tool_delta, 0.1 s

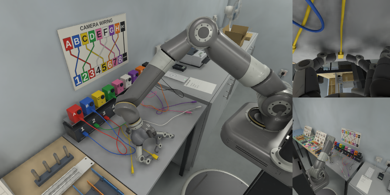R 42 699 481, 45 86 -25, 61 -9 79, 27, tips 0 -26 158, 30 123 159, 0 24 160, -30 124 157. Base. Camera 1558, 0 60 80, 100 -1 0

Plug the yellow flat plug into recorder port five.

R500500500500500500496t500504500i500502498m500496500r500500500 B500500500
